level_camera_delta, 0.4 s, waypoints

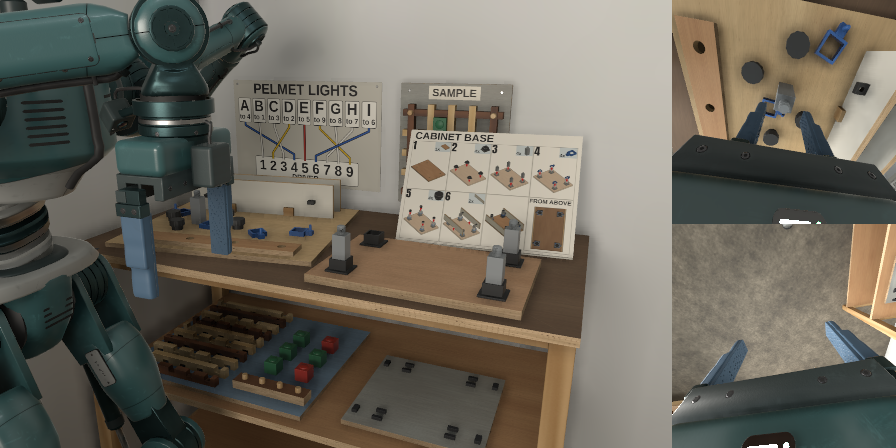R -142 189 515, 0 100 0, 36 0 93, 110. L -379 334 1526, 0 100 0, 35 1 94, 48. Base. Camera 462, 0 29 96, 100 0 0

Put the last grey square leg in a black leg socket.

R500500500 L500558500 B500500500
